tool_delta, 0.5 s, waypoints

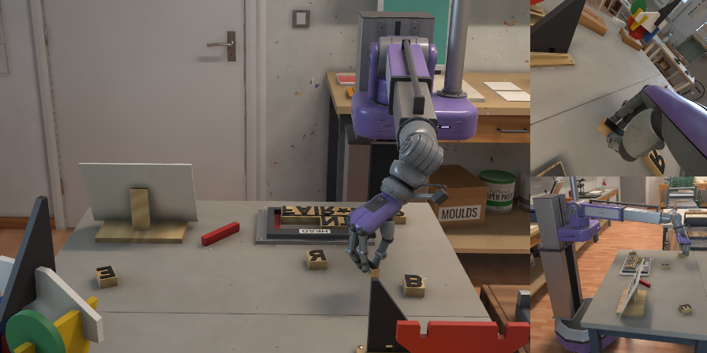R 201 605 1175, -2 100 -1, -91 -2 -42, 13, tips 15 33 121, 24 61 122, 6 61 123, -8 29 70, -16 30 60. Base. Camera 673, 0 34 94, 100 0 0

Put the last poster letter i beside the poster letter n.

R423511491500503401488t502520491i498490497m499488495r500500495l500500497 B500500500
